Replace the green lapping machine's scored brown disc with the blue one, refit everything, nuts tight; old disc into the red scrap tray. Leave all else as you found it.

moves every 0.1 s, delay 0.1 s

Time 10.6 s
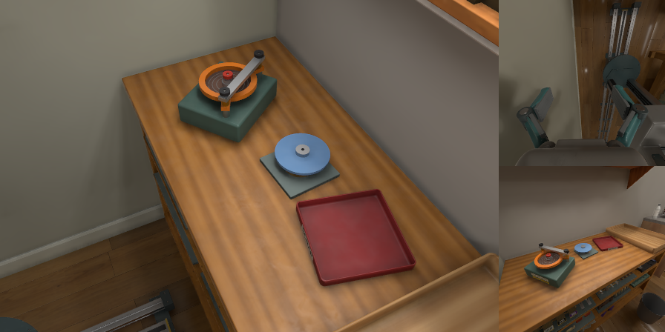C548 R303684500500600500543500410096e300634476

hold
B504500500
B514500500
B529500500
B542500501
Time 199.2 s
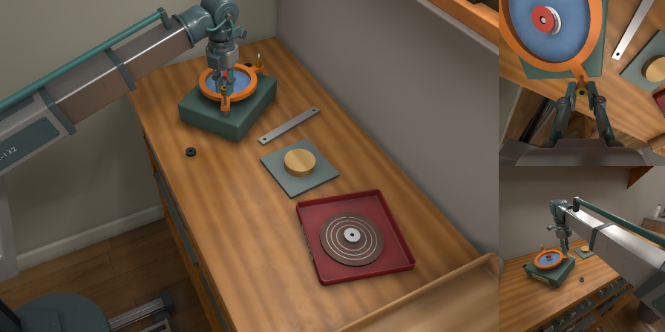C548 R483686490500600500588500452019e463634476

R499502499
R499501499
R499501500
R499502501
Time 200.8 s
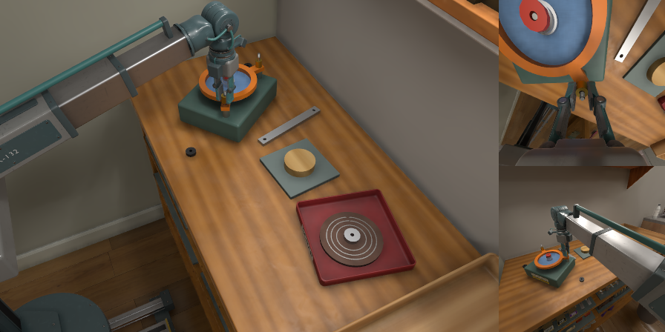C548 R483693490500600500588500452019e463640476

R500506500
R500505500
hold
hold
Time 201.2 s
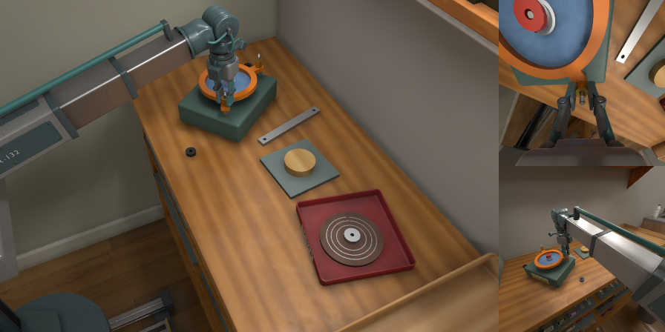C548 R483695490500600500588500452019e463642476

hold
R500501500500500500513
hold
hold
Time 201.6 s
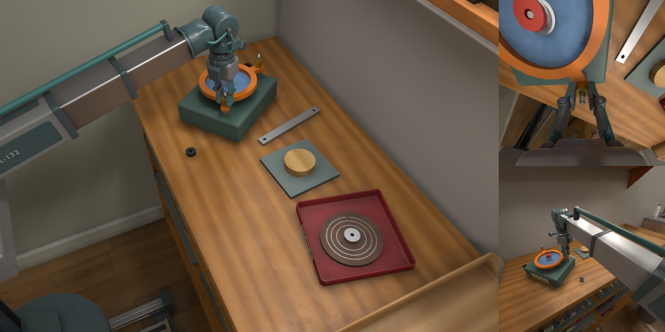C548 R483695490500600500588500452024e463642476

hold
hold
hold
R500493500
R500484500
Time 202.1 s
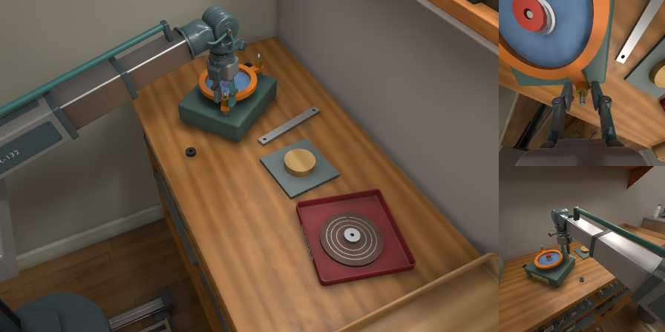C548 R483695490500600500588500452032e463642476

R500470500
R502462500500500500512
R511465501500502500500
R522476503500504500500
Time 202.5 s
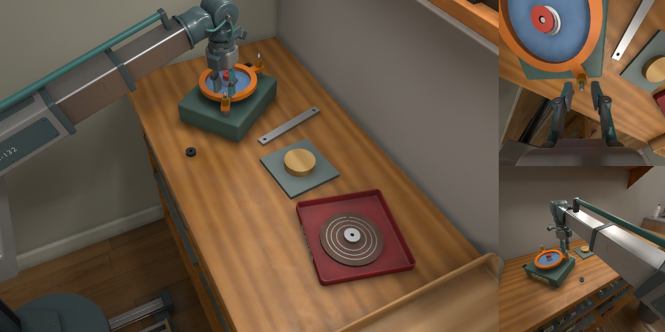C548 R484684490500600500588500452032e463635476

R540498507500508501500
R554517509500510501500
R563533510500512500500
R564542510500513500500
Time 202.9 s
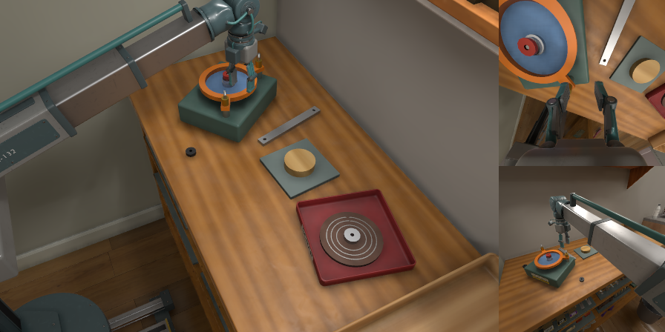C548 R498684492499600500583500444044e475631479

R561548510500513499500
R558551509500513499500
R552553509500513499500
R544552507500512500500
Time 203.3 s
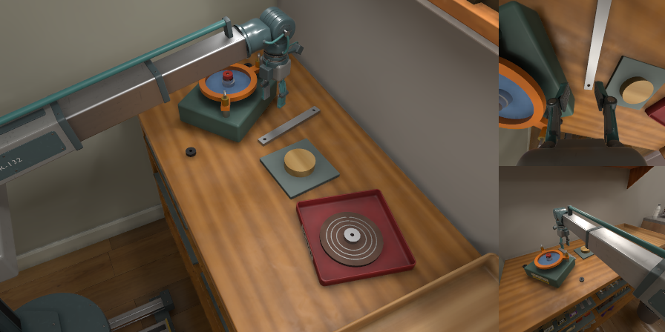C548 R520701495500600500573500432044e496645483

R531545505500511500500
R519535503500508500500
R508523502500505499500
R503513501
